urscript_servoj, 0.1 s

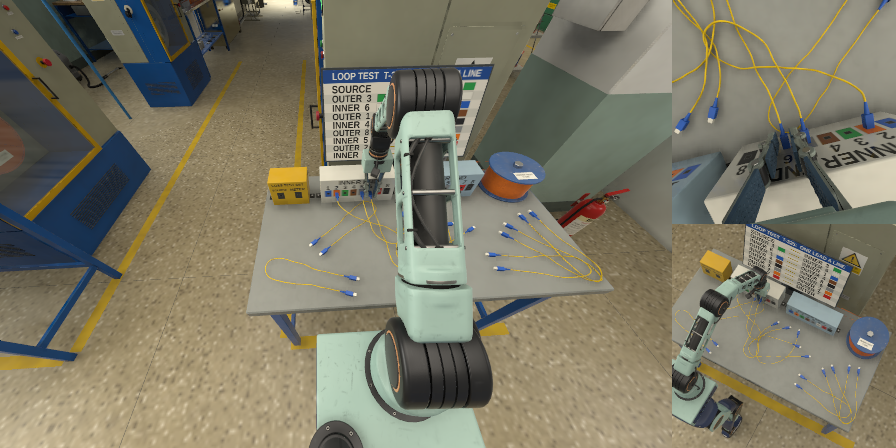R joints 2 51 -4 77 4 50 -7, 633 -44 74, 2 0 -100, -2 100 0, 21. Torso joints 422. Base. Camera -5 131 701, 61 -3 -79, -5 -100 0
servoj([0.0343, 0.8982, -0.0623, 1.3450, 0.0646, 0.8764, -0.1296])
rq_move(216)
set_torso([0.422])
set_base([0.000, 0.000, 0.0000])

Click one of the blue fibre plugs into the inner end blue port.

servoj([0.0474, 0.8598, -0.0684, 1.3833, 0.0693, 0.8756, -0.1252])
rq_move(205)
